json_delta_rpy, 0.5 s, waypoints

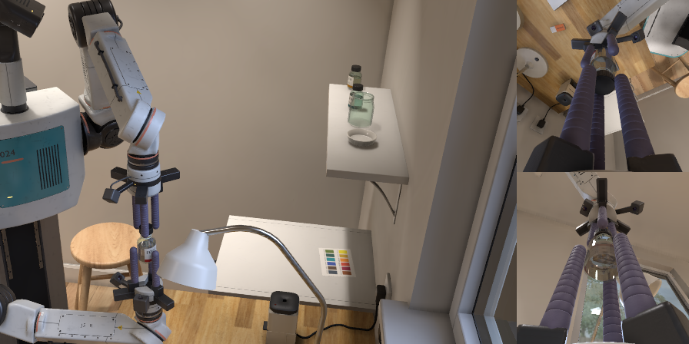R 578 81 370, 0 0 100, -35 -94 0, 41. L 578 81 431, 1 0 -100, -90 -43 0, 29. Camera 1595 -473 1202, -67 57 -48, 62 78 5

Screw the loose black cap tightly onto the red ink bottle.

{"right": {"position": {"x": 0.3, "y": 0.0, "z": 0.2}, "grip": 0.28}, "left": {"position": {"x": -0.1, "y": -0.7, "z": -14.2}, "rotation": {"roll": 0.0, "pitch": 0.1, "yaw": -3.2}, "grip": 0.00}}
